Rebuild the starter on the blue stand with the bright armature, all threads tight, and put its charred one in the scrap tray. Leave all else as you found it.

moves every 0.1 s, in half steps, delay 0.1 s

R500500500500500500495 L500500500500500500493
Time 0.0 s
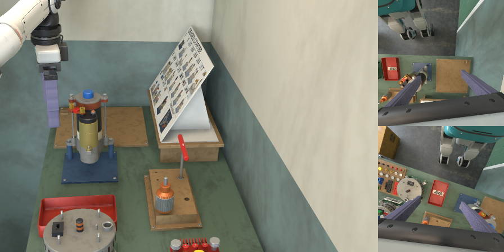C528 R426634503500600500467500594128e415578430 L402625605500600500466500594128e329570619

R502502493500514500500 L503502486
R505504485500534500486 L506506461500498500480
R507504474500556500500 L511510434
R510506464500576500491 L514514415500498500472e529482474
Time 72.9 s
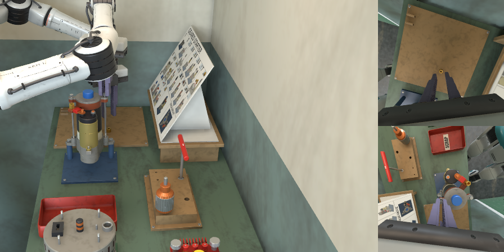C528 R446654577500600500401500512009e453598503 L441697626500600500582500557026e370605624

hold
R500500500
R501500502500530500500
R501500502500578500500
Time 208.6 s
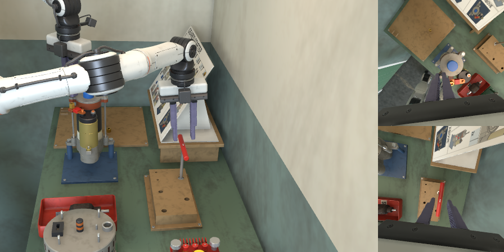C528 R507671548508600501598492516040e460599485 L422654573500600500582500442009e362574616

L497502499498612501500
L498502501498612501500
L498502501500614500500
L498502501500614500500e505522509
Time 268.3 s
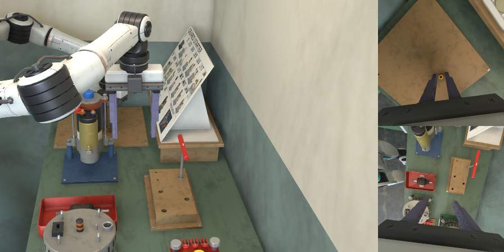C528 R475644499501600501599499516080e448587430 L441711625500600500591500459026e369622625

R499500496
hold
L500500500500500500474
hold
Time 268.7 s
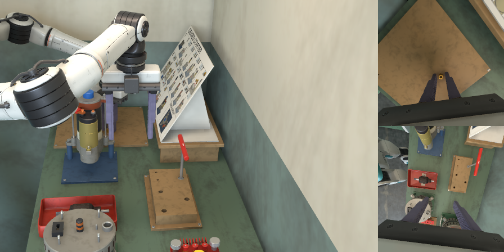C528 R474644497501600500599499516080e447588428 L441711626500600500591500459026e369622625

hold
hold
hold
hold
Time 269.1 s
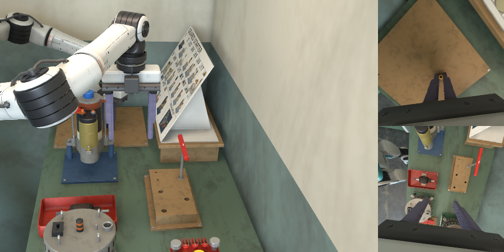C528 R474644497500600500599500516080e447588428 L441711626500600500591500459013e369622625

hold
hold
L500476500
L500448500
L499420498
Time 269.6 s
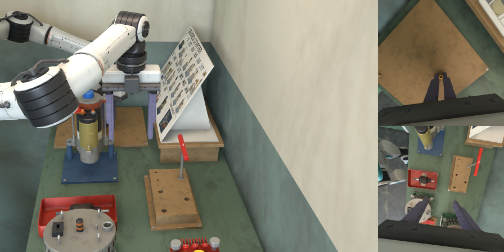C528 R474644497500600500599500516080e447588428 L441708626500600500591500459013e369621625

L498406494
L496396491
L495396491e491442504
L496396491e493442498
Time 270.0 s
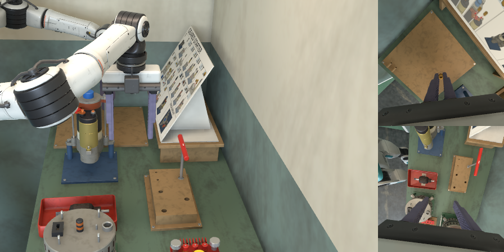C528 R474644497500600500599500516080e447588428 L440687624500600500591500459013e366611628

L496398489
L495398487498498501500
L495398482498496501500
L495404470500492500500
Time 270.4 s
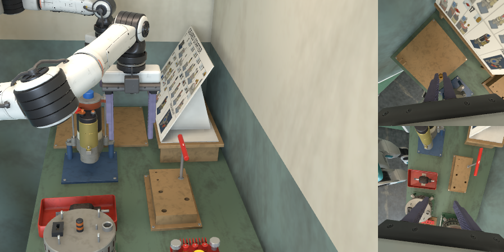C528 R474644497500600500599500516080e447588428 L439664622500600500592500460013e364599627

L494412451501486502500
L492430430501476502500
R500500500 L492450413500470500500
L491472405500464500500
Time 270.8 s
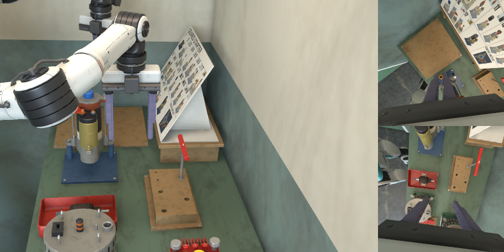C528 R474644497500600500599500516080e447588428 L438647609500600500596500473013e365589624

L491486398498462501500
L492496396498460501500
L492498396498460501500e519476465
L490500397498460501500
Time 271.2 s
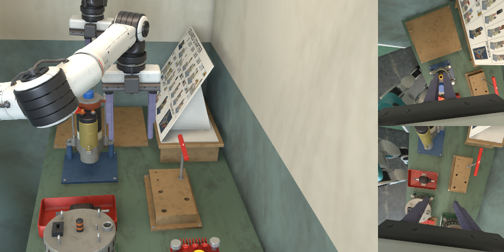C528 R474644497500600500599500516080e447588428 L436644587500600500600500502013e367584619

L490500397500460500500
L492500396500460500500
L491502400498462501500
L493520427498472501500
